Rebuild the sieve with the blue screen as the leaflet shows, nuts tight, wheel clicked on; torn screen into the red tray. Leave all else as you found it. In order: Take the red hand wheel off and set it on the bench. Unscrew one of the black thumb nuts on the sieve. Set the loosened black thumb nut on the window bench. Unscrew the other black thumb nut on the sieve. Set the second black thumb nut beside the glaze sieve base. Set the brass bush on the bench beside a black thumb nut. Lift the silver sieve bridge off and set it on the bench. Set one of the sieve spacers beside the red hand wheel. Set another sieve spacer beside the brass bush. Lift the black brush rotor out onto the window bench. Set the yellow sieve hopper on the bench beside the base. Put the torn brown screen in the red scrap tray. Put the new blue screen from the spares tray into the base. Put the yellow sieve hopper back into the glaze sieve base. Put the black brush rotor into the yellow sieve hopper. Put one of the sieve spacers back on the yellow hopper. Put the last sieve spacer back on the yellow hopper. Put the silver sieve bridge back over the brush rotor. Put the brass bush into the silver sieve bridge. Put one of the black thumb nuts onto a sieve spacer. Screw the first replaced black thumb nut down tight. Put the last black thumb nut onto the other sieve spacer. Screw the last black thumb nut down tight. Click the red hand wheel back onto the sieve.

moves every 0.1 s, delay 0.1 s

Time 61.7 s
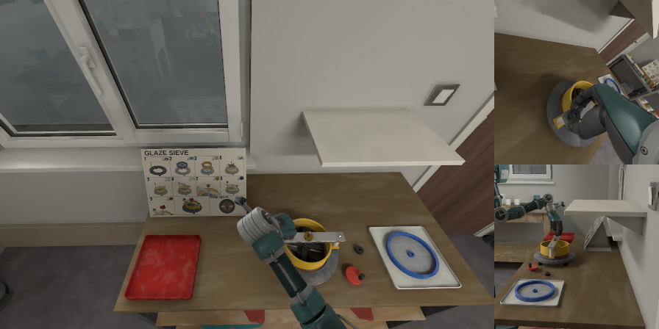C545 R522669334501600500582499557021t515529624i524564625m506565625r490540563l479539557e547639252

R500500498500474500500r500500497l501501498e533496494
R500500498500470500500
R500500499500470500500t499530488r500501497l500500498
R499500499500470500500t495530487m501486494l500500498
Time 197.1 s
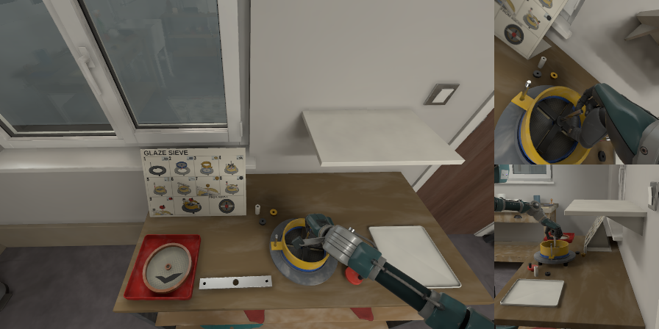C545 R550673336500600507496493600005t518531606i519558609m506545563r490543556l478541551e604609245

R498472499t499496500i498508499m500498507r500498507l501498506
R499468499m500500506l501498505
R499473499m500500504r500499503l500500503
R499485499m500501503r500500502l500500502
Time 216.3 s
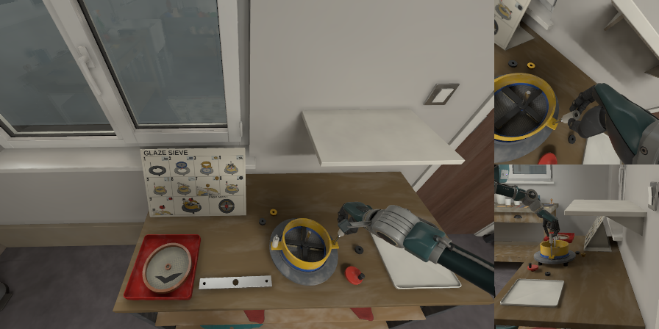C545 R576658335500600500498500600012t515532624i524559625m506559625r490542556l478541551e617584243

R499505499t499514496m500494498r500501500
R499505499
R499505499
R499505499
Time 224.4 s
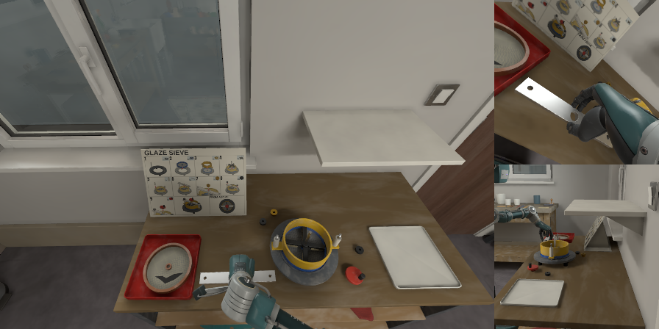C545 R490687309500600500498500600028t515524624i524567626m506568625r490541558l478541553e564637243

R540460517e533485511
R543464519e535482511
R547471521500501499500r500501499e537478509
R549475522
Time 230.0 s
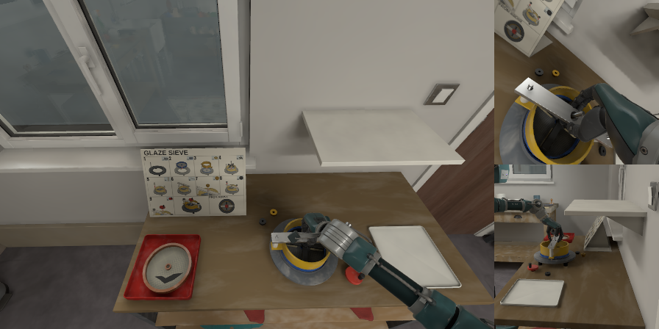C545 R549673335501600500499500600029t515524624i524567626m506568625r490543556l478542551e601613246

R499498499t500499500
R499498499t500499500i500502500m500502500
R499496499t500498500i500502500m500502500
R499486499t500495500i500507500m500505500r500499501l500499501
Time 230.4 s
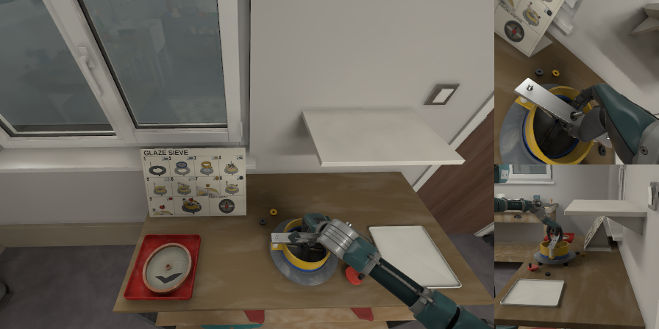C545 R549672335501600500499500600033t514521625i524569626m506570625r490543556l478542551e601612246

R499474499t500491500i500510500m500509500r500500503
R498464500t500494500r500499504l500499504
R496463504r501497505
R488478518500499500500r500498506l501499506
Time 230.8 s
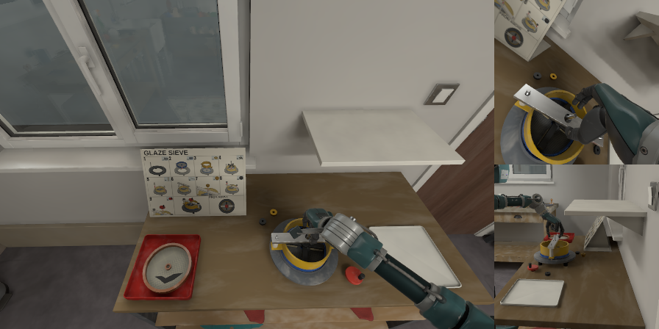C545 R549662335501600500499500600050t514514625i524579626m506578625r490542559l478540553e603609248

R480499533
R474518542r500501503l501499504
R473525544r500500502
R474529542
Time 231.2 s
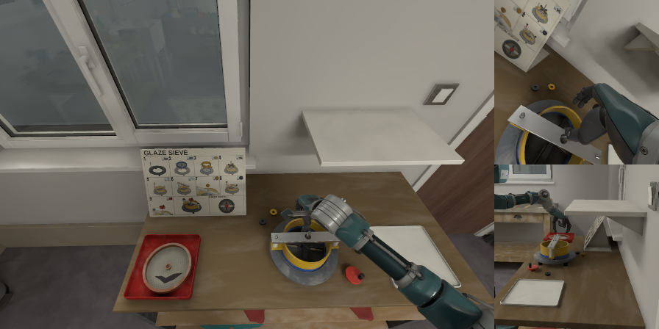C545 R542661346501600499498501600051t514514624i524580626m506579625r490541565l479539558e595615257

R475529541
R475532540501499500500
R476535539e462507530
R479539535e462504528
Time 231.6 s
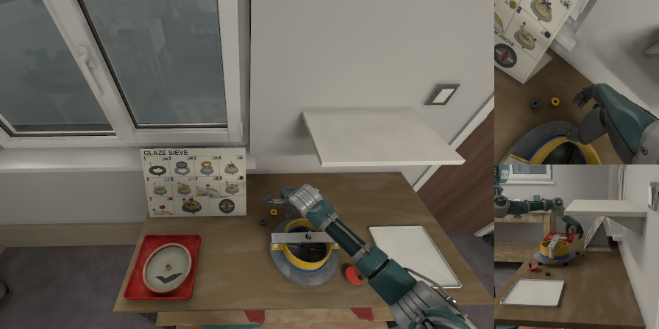C545 R531675365500600499497501600051t514514624i524580626m506579625r490540566l479539559e575622273

R483541529
R489534517
R495523507
R499512500
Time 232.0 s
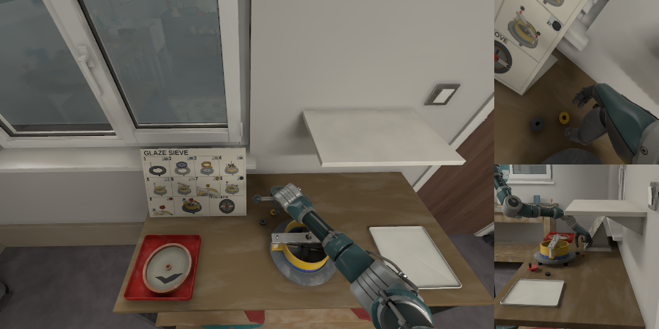C545 R525689375500600499497501600051t514514624i524580626m506579625r490540566l479539559e564623279

R500506498
hold
hold
hold
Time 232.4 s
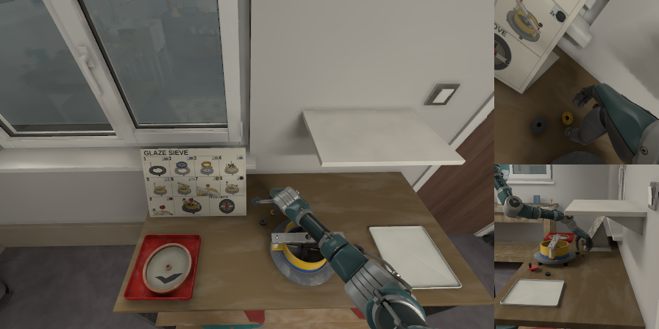C545 R525692375500600500497500600051t514514624i524580626m506579625r490540566l479539559e564623279

R499506499t501505500i500494500m500495500
R499513499
R499517498t500505500i500494500m500495500
R500516498t500504500i500493500m500495500
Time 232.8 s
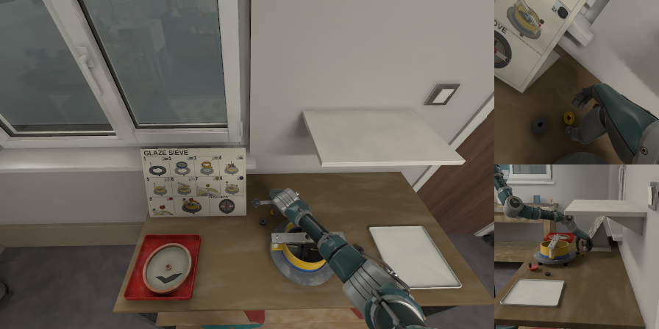C545 R525695375500600500497500600043t515517625i524575626m506576625r490540566l479539559e562624279

R500511498t500504500i500493500m500495500
R500505499t500504500i500493500m500495500
R500501499t500505500i500493499m500495500
R499501499t500505500i500493499m500495500
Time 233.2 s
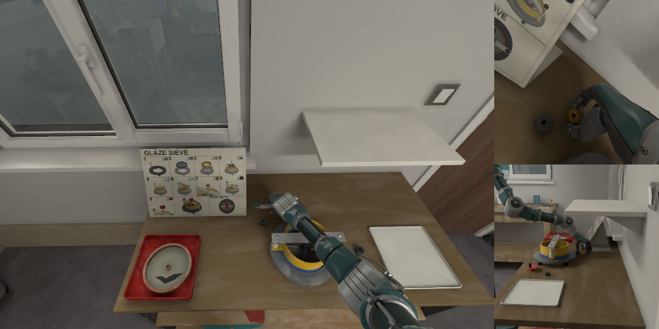C545 R525700375500600500497500600031t515522625i524567626m506569625r490540566l479539559e560624280

Rt500505500i500493500m500495500
R499501499t500500499i500499500m500495500
Rt500504499i499498499m500499499
Rt501510498i499496498m500497498r500500498l500500499
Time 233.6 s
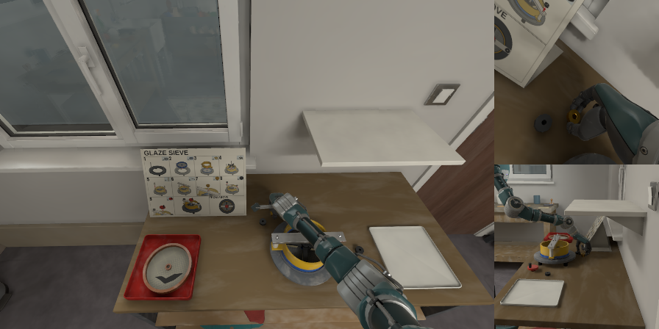C545 R525700375500600500497500600025t515524625i524563626m506564626r490540566l479539559e560624280

Rt501515497i499494498m500496498r500500497l501500497
Rt501512498i499495499m500496499
Rr500500497l501501497
R499494499t501510498r500500497l501500498
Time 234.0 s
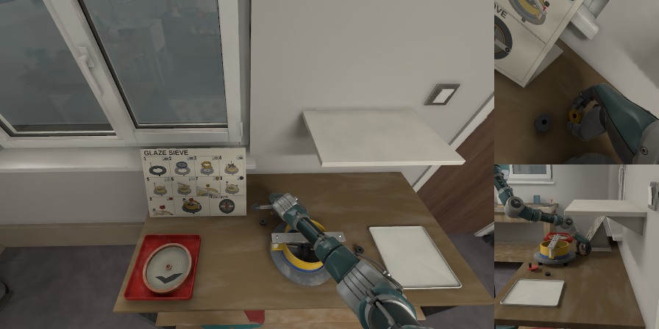C545 R525700375500600500497500600023t515526624i524563626m506565625r490540563l479539557e560624280

R499485499i499494498m500495498l500500498
R501472496r500500497l500500498
R505459490
R510454481t501512497r500501497l500501498
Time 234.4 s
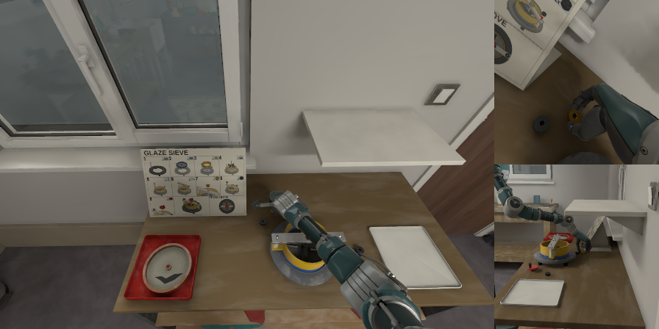C545 R526693374500600500497500600023t515526624i524563625m506565625r490540560l479539554e566624277

R515457472t502513497i499493498m500494498l500501498e539493481
R518464464t502515496i498492497r500501498
R520465463r500501498l500501499
R520466463l500501499
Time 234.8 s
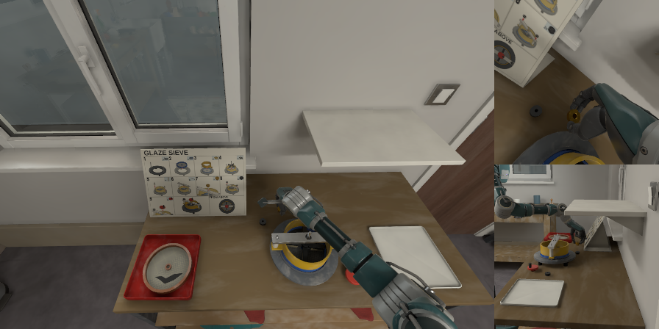C545 R531678365501600500497500600023t515526624i524563625m506565625r490541557l479540552e577622271

R520465463i499492498m499493498r500501499
R521466462499501501500
R521465462
R521468462
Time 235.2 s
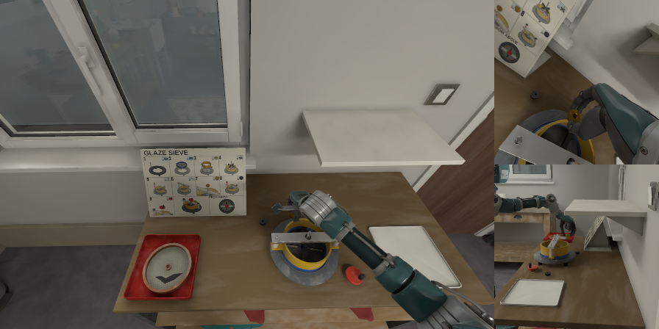C545 R541663349500600500498500600023t515526624i524563625m506565626r490542556l478541551e595615257

R521473462
R517486469
R510501481
R503509493
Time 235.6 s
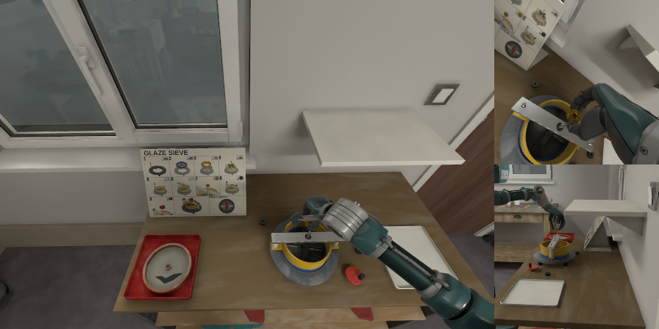C545 R548654336500600500498500600023t515526624i524563626m506565626r490542556l478541551e605607249

R500508499
hold
R499501499
hold
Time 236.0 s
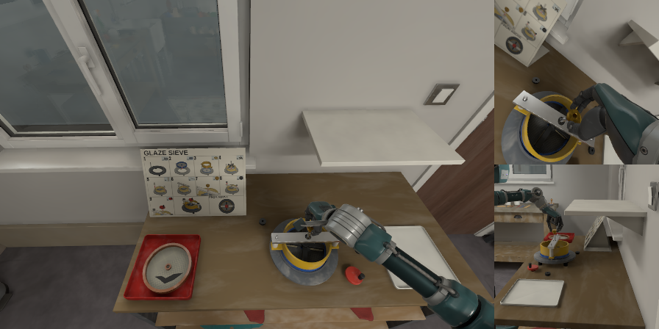C545 R549657335500600500498500600023t515526624i524563626m506565626r490542556l478541551e605607248

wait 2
R498501499
R498503499
R499503499
R499502499
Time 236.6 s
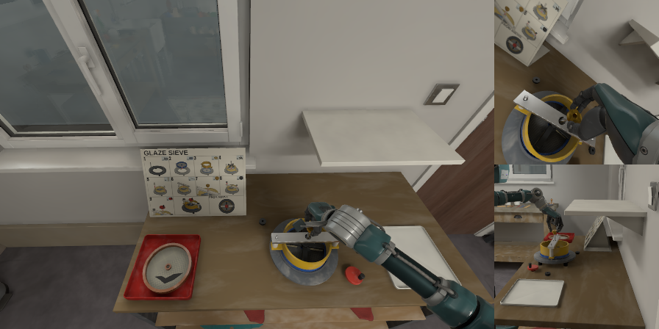C545 R549658335500600499498501600023t515526624i524563626m506565626r490542556l478541551e604608248

Rt501514496m500493497r499501500
hold
hold
R499501499
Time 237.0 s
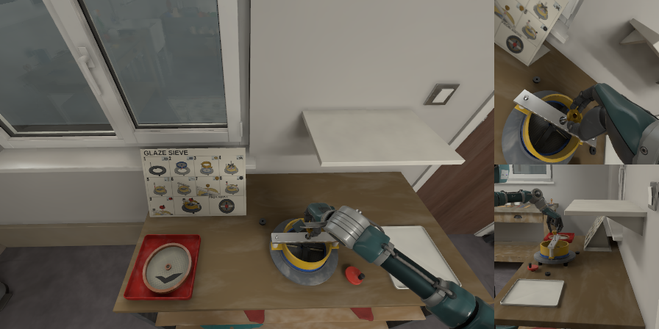C545 R549659335500600500498500600023t515526624i524563625m506565625r490543556l478541551e604608248

R500502499
R500504499
R499504500
R499504499
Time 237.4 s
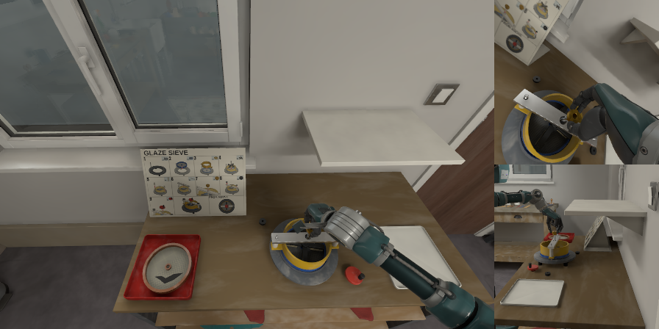C545 R549660335500600500498500600023t515526624i524563625m506564625r490543556l478541551e604608247

R499503499
R499503499
R499504499
R499503499e501498501
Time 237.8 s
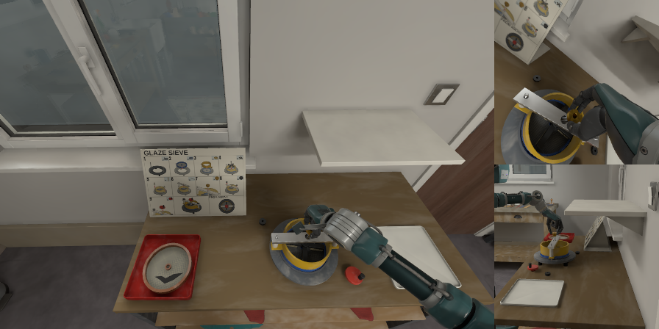C545 R549662335500600499498501600023t515526624i524563625m506564625r490543556l478541551e603609247

Re502497501
hold
hold
R499506498
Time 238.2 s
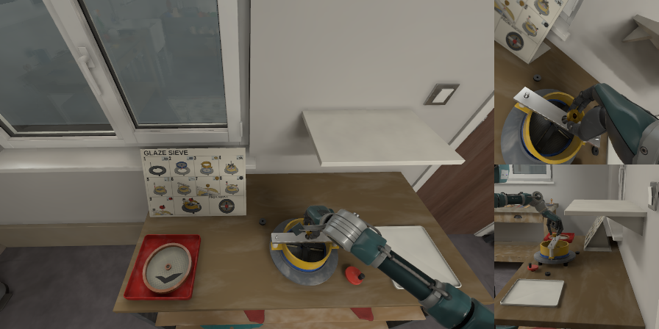C545 R549662335500600499498501600023t515526624i524563625m506564625r490543556l478541551e604609247

R499512498
R498512498
R498505499
R499502498
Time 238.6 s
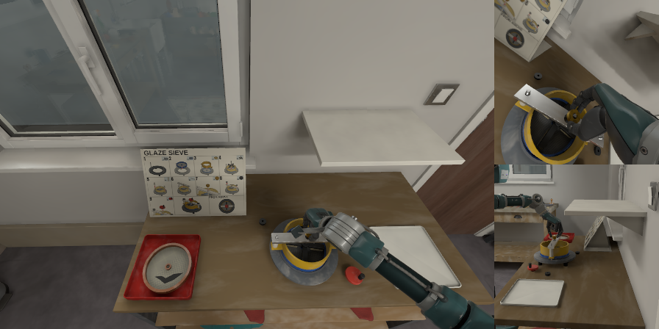C545 R549666335500600499498501600023t515526624i524563625m506564625r490543556l478541551e603610247

hold
hold
R499499499
hold
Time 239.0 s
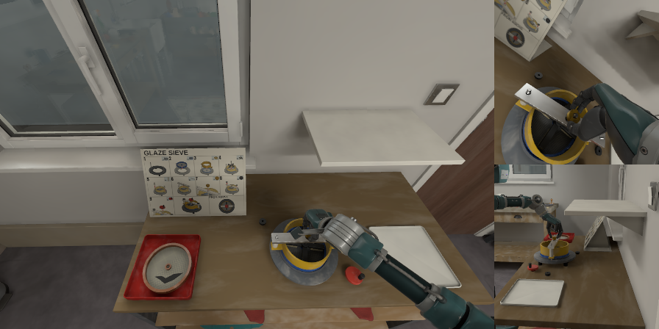C545 R549667335500600500498500600023t515526624i524563625m506564625r490543556l478541551e603610246

hold
R499500499t500514497i498491497
R499501499
R499502499
R499503499
R500504499
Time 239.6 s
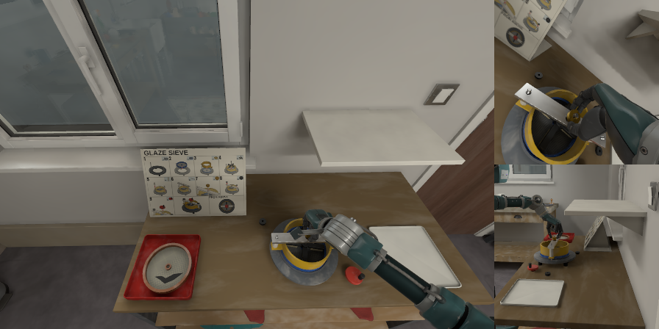C545 R549667335500600500498500600023t514526624i524562625m506564625r490543556l478541551e602610246

R500505499
R499504499
R499504499
R499504499
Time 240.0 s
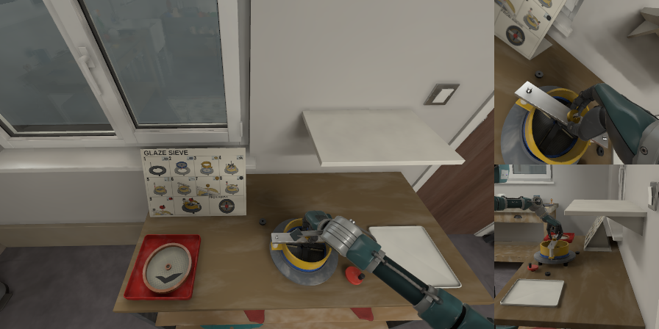C545 R549669335500600500498500600023t514526624i524562625m506564625r490543556l478541551e602611246

R499505498
hold
R499499499
hold
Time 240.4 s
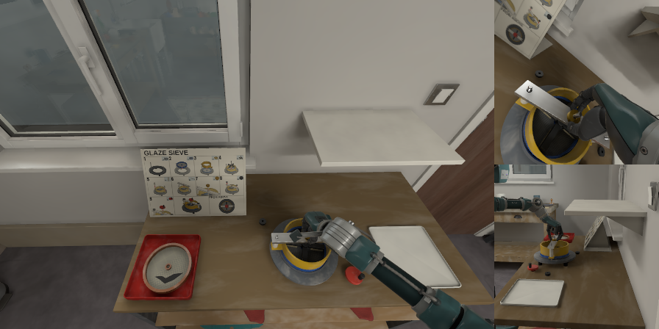C545 R549670335500600500498500600023t514526624i524562625m506564625r490543556l478541551e601612246

hold
Rt502515496m501495498
hold
hold
R499499498t502513497i499493498
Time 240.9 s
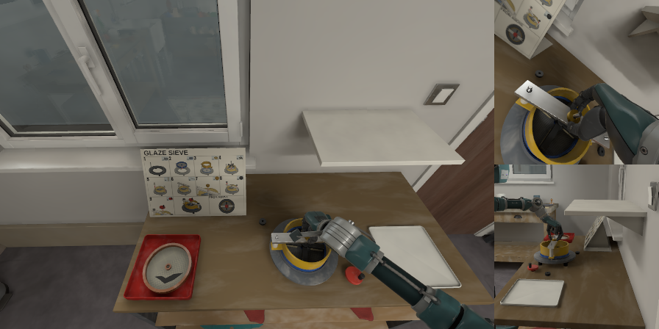C545 R549670335500600500498500600023t514526624i524562625m507565625r490543556l478541551e601612246

Rt501506499i499497499m500497499
R499498498t500499500i499500500m499500500
R499498499t500499500i500501500m500501500
R500497499t500498500i500501500m500502500
